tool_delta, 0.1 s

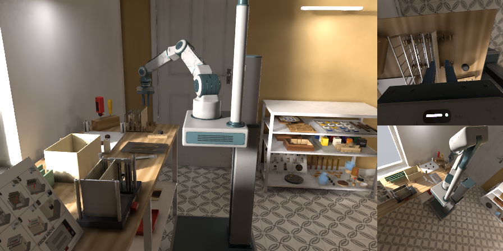R -287 448 1993, 0 100 0, 100 0 -7, 20. Base. Camera 623, 0 29 96, 100 -1 0

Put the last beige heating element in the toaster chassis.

R500488519500500500500 B500500500
